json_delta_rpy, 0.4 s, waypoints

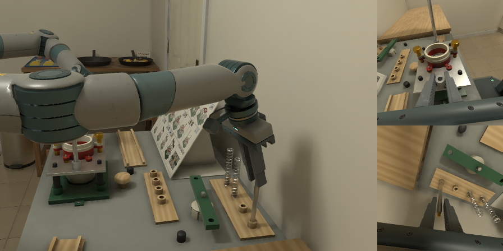R 879 -312 947, 33 7 -94, -21 98 0, 19. L 461 94 916, -1 -83 -56, -100 1 -1, 24. Base. Camera 536 -932 1326, 25 90 -35, 97 -25 4

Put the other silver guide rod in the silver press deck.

{"right": {"position": {"x": -0.8, "y": 0.0, "z": 17.3}, "rotation": {"roll": 0.0, "pitch": 0.0, "yaw": 0.2}, "grip": 0.00}, "left": {"position": {"x": -0.4, "y": -0.2, "z": -2.6}, "rotation": {"roll": 0.2, "pitch": -0.2, "yaw": -0.1}, "grip": 0.11}, "base": {"forward": -0.1, "left": 0.0, "turn_left": 0.0}}
